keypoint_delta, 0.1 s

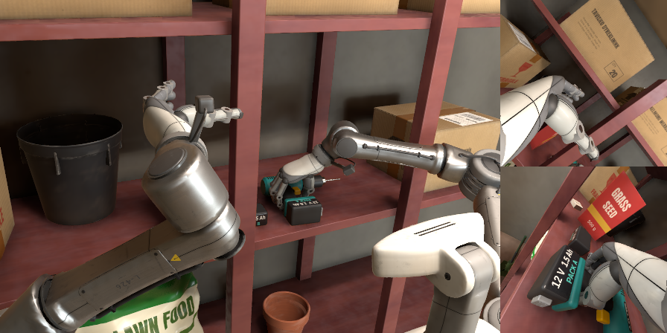R 130 588 1123, -11 98 17, -98 -8 -18, 36, tips 14 24 134, 25 76 135, 7 76 135, -11 76 132. L -69 194 705, 45 -6 89, 89 9 -45, 104, tips 9 10 133, 25 -112 135, 7 -113 135, -11 -113 131. Camera 612, 1 39 92, 100 -4 0

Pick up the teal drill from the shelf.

R500495501486500494516502501t506549478i498470490m499484495r500491498 L502495503502505497504506500
